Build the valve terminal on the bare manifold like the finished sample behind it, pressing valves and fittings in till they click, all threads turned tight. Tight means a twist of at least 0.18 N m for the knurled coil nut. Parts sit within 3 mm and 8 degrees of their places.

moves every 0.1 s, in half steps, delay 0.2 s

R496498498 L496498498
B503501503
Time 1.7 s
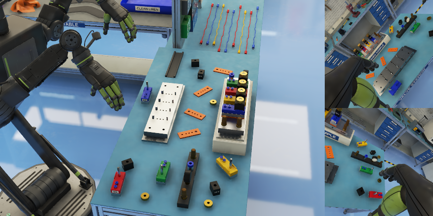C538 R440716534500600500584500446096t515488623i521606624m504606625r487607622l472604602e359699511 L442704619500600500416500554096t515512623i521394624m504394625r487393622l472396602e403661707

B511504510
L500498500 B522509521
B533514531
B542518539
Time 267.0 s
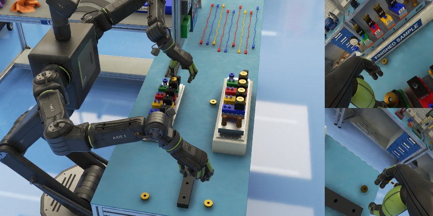C538 R508749476500600500597500478041t515519624i524574625m506575625r490540566l478539559e410716489 L507753616499600500402499522052t504491623i524424625m506424625r490460566l478461560e476693696

L461498479t516493501
L457498497t518502502
L464500518t512510503
L475500532t506512503i500503500m500502500
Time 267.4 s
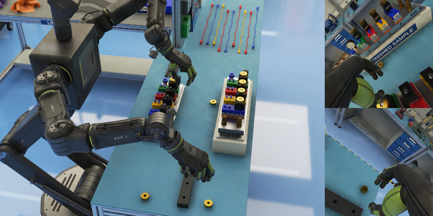C538 R508750475500600500597500477041t515519624i524574625m506575625r490540566l478539559e410716489 L503753612500600500403500523028t517467622i524424625m506424625r490460566l478461560e477690693

L484500532t500512502
L484500523t495510501i500502500
L484498510t494506500
L486496497500494500500t493501500
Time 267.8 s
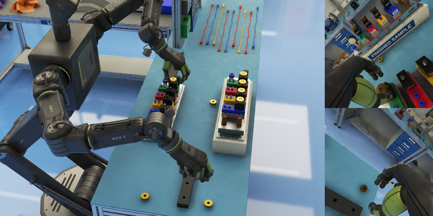C538 R507749476500600500597500477041t515519624i524574625m506575625r490540566l478539559e410716489 L498753617500600500402500522040t522481625i524426625m506426625r490460566l478461560e475691698

L489496495500464500500t495498500
L496498498500430500500e509472424
L500498500501416498500
L501498503501412498500t499499500
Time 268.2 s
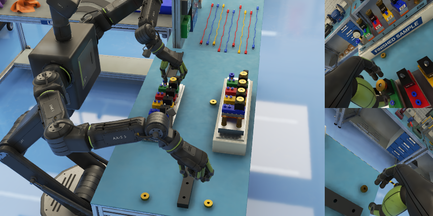C538 R507749476500600500597500477041t515519624i524574625m506575625r490540566l478539559e410716489 L496753617499600500400499495040t516481625i524426625m506426625r490460566l478461560e476687689

L500498504498412499500e504490419
L500500504498414499500e495482424
L500498504501414498500e490480426
L499498502501412498500
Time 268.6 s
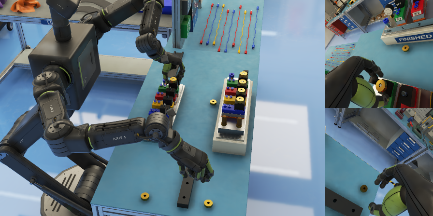C538 R507749476500600500597500477041t515519624i524574625m506575625r490540566l478539559e410716489 L496753617499600500424499435039t515480625i524426625m506426625r490460566l478461560e477684672

L498498504499412497500e491494442
L500500504499420497500e488492452
L501498503498450499500
L498498504
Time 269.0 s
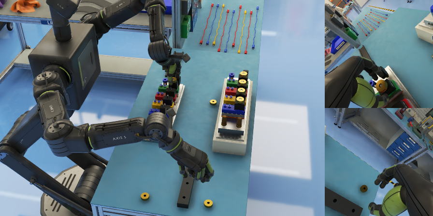C538 R507749476500600500597500477041t515519624i524574625m506575625r490540566l478539559e410716489 L496753616500600500479500402039t515480625i524426625m506426625r490460566l478461560e474682660

hold
hold
L497498501501500498500t500494500i500506500m500506500
L498498499t500487500i500512500m500512500
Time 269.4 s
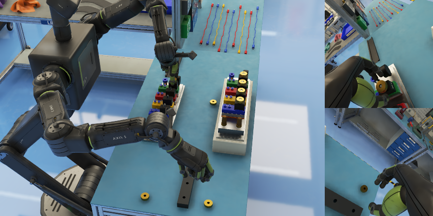C538 R507749476500600500597500478041t515519624i524574625m506575625r490540566l478539559e410716489 L496753617500600500487499401039t515480625i524426625m506426625r490460566l478461560e475682659

Li500512500m500512500
Li500508500m500508500
Lt500496498i499501499m500501499l501500499
L499500502500504500500t501491497i499502499m500503498r500500497l501499498
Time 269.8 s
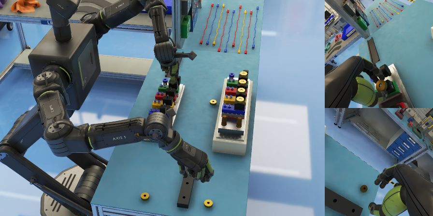C538 R507749476500600500597500477041t515519624i524574625m506575625r490540566l478539559e410716489 L496753616500600500487500401020t515471625i524437626m506435626r490460566l478461560e474682659

L497500501500514500500t501487495i499504498m500504497l501500497
L496498503500528500500r500500497l501500497
L498498504500540500500t500488497i499506498m500506498r500500497l501500497
L498496504500550500500r500500497
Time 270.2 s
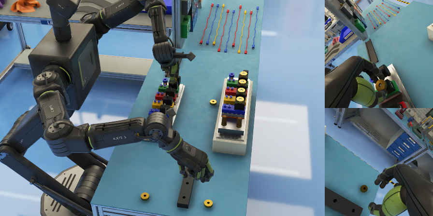C538 R507749476500600500597500477041t515519624i524574625m506575625r490540566l478539559e410716489 L496753616500600500476500403019t516470624i524436625m506435625r490460563l479461557e474681660

L498496504502562501500r500500497l500500498
L498498504501568503500r500500497l500500498e496488536
L498498504499554502500
L498496504500538500500r500499497l500499498
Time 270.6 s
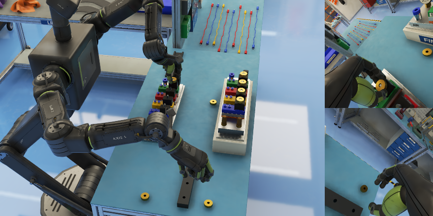C538 R507749476500600500597500477041t515519624i524574625m506575625r490540566l478539559e410716489 L496753616500600501436500423019t516470624i523437625m506436625r490460560l479461554e474679666

L499496502500530500500
L499498502500528500500
L498498504500528500500
L498496504500532500500r499499499l500499499
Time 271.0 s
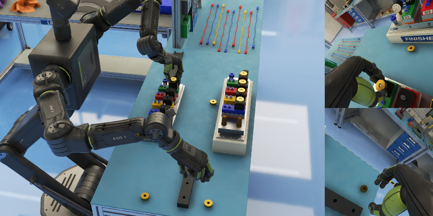C538 R507749476500600500597500477041t515519624i524574625m506575625r490540566l478539559e410716489 L496753616500600500419500442019t516470624i523437625m506436625r491459557l479460552e473679672

L499498502499556502500
L498498504499582502500e495510578
L498498504499594502500t499488496r500498499l500499499
L498498504500590500500
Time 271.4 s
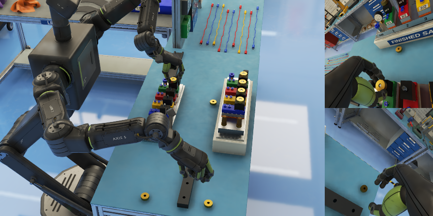C538 R507749476500600500597500478041t515519624i524574625m506575625r490540566l478539559e410716489 L496753616500600500402500480019t515470624i523437625m506436625r490459556l478459551e473680683

L499498502500568500500
L499498502500546500500e493516541
L499496502500534500500
L499496502500532500500
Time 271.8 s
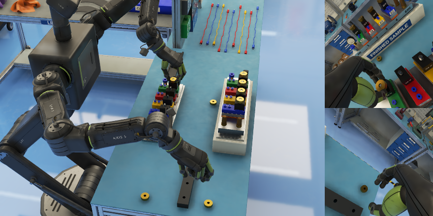C538 R507749476500600500597500478041t515519624i524574625m506575625r490540566l478539559e410716489 L496753617500600500406500533019t515470624i523437625m506436625r490457556l478458551e472685698

L499498502499532502500
L499498502499534502500
L499498502499550502500i500504499
L497498501499570502500
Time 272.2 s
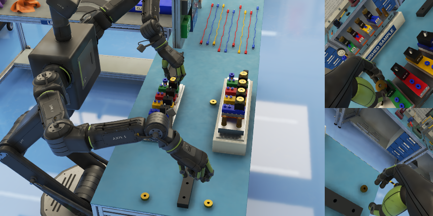C538 R507749476500600500597500477041t515519624i524574625m506575625r490540566l478539559e410716489 L496753617500600500417500555019t515470624i523438625m506436625r490457556l478458551e471689705

L497498501500578500500
L499498502500578500500
L500498500502578501500
L498498499502582501500
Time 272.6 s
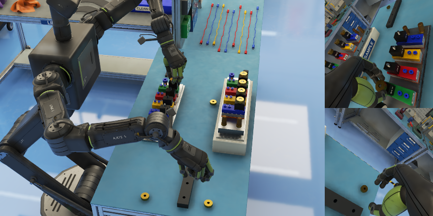C538 R507749476500600500597500478041t515519624i524574625m506575625r490540566l478539559e410716489 L496753617500600500457500590019t514470624i524438625m506436625r490457556l478458551e471697712

L498498499500586500500
L498500499499590502500
L498500499502594501500
L499498497502596501500e537524429
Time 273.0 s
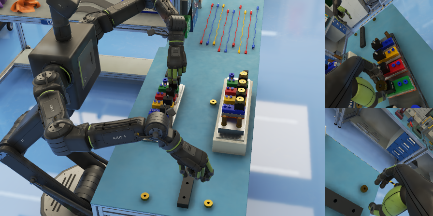C538 R507749476500600500597500477041t515519624i524574625m506575625r490540566l478539559e410716489 L497753617500600500519500598019t515471624i524438625m506437625r490457556l478458551e476708708

L499498497502598501500
L497498496502600501500
L497498501500500500500e500500500
hold
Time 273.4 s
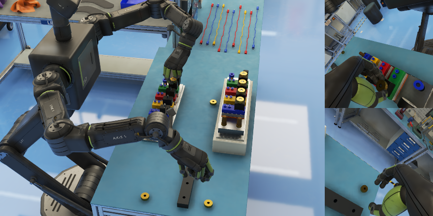C538 R507749476500600500597500477041t515519624i524574625m506575625r490540566l478539559e410717489 L497753617500600499579501561019t517471624i524438625m506437625r490457556l478458551e484713692

hold
hold
hold
hold
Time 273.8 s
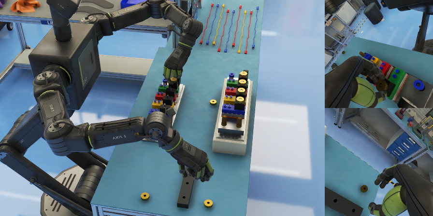C538 R507749476500600500597500477041t515519624i524574625m506575625r490540566l478539559e410717489 L497753617500600499566501575019t514470624i525437625m506437625r490457556l478458551e482712697

L497498501501510498500t501480494i498508498m500507497r500500501l500500501
L497498501501520498500t502473490i498512496m499511495
L497498501502528501500t502473490
L497498501502534501500t502473490i497513496r500500499
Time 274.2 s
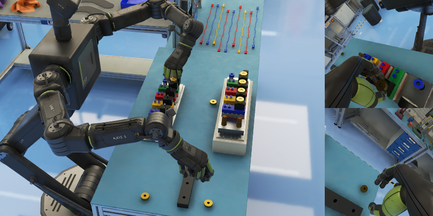C538 R507749476500600500597500477041t515519624i524574625m506575625r490540566l478539559e410717489 L497753617500600499571501570018t515470624i525437625m506437624r490457556l478458551e482712696

L496498500501538498500
L496496500501536498500l501500499
L496498500503524499500
hold
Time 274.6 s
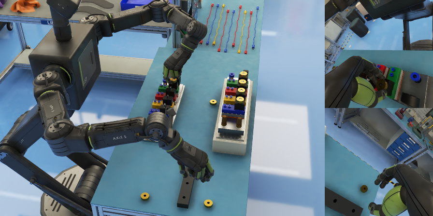C538 R507749476500600500597500478041t515519624i524574625m506575625r490540566l478539559e410717489 L497753617500600498587501550017t515469624i524437625m505438624r490457556l478458551e484713689

hold
L496498503500514500500t500475491i498512496m501509497
L496498503500528500500t499479493i498511497m501507498e504492473
L496498503503538499500t499481494i499509497m501506498
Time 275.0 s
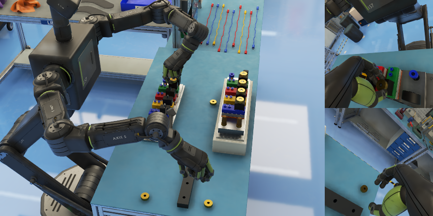C538 R507749476500600500597500477041t515519624i524574625m506575625r490540566l478539559e410717489 L497753617500600498590501543017t516469624i524437625m505438624r490457556l478458551e485714687

L496496503503548499500t498483495m501505498
L496498503503558499500t498484495i498509497
L498498504503560499500t497485495i498508497m501505498e503492448
L498498504503540499500t496486495m500504498
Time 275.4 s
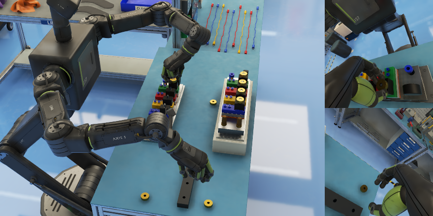C538 R507749475500600500597500477041t515519624i524574625m506575625r490540566l478539559e410717489 L497753617500600499599500510018t517470624i524437625m506437625r490457556l478458551e486713678

L498498504500516500500t495486496i499507498
Lt494487496
Lt493487496
L497496501501502498500t494484495i499508498m500506498l500500501
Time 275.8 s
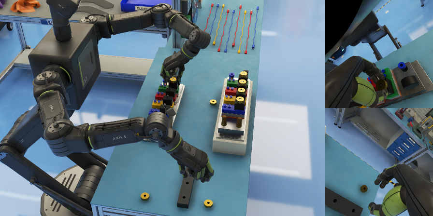C538 R507749476500600500597500477041t515519624i524574625m506575625r490540566l478539559e410716489 L497753617500600499600500492018t518470624i524436625m506437625r490457556l478458551e486712674

L497498501501514498500t495476491i498513496m500510496r499500501e496486489
L496498503500526500500t496473489i498514495m500512495e495472478
L497496501500540500500i498514495e494474471
L499496502500546500500t495473489r500499500e494476466
